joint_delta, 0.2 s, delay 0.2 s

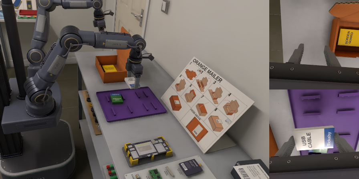R joints -16 31 -24 62 -8 87 -7, 539 -283 887, 0 0 -100, 3 -100 0, 93. L joints -8 15 11 74 -25 87 17, 486 208 962, 17 0 -98, 0 -100 0, 51. Torso joints 285. Base. Camera 127 -1185 1479, 36 76 -54, 93 -35 12

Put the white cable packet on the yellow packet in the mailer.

R414415541656453458452491 B500500500
